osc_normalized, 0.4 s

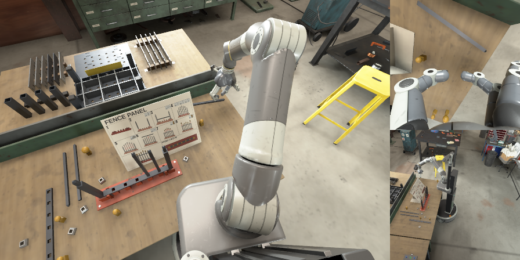R 670 -117 131, -4 11 -99, 51 -85 -12, 24, tips 0 -25 158, 30 122 159, 0 23 160, -30 124 157. Base. Head -10 58. Camera 8 144 888, 52 -9 -85, -17 -98 0

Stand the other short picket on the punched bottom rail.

[0.041, -0.080, -0.048, -0.062, 0.066, -0.674, 0.69, 0.000, 0.000, 0.000, 0.000, 0.000, 0.000, 0.000, 0.000, 0.000, 0.000, 0.000, 0.000, 0.000, 0.000, 0.000, 0.000, 0.000]
